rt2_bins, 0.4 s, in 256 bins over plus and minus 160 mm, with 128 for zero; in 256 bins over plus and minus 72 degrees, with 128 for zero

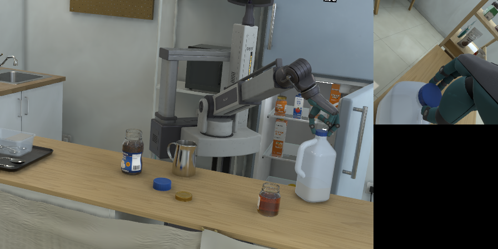R 786 -6 248, 0 0 -100, 60 80 0, 35, tips 15 18 122, 24 69 123, 6 67 123, -8 29 65, -17 31 57. Camera 2077 -1174 670, -87 43 -25, 43 90 8

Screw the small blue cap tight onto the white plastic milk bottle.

0 128 128 123 128 128 128 204 131 147 118 127 118 125 127 119 123 128 128 128 128 128 129
